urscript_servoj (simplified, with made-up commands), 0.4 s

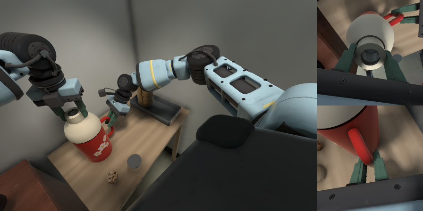R joints -62 145 65 75 141 -48 104, 596 -129 107, 0 66 -76, 100 0 0, 14. L joints 128 -1 -94 60 -79 92 -148, 569 -36 257, 0 0 -100, -47 -88 0, 52. Torso joints 399. Base. Camera 177 -56 567, 53 -49 -70, -68 -73 0
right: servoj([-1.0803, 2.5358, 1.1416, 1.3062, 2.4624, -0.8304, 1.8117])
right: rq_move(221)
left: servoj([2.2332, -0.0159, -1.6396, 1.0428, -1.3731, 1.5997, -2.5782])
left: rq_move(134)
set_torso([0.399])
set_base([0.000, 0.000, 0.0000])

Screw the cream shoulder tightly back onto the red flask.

right: servoj([-1.0760, 2.5352, 1.1374, 1.3127, 2.4555, -0.8239, 1.8147])
right: rq_move(255)
left: servoj([2.2296, -0.0164, -1.6336, 1.0426, -1.3833, 1.6053, -2.7055])
left: rq_move(101)
set_base([0.000, 0.000, -0.0001])
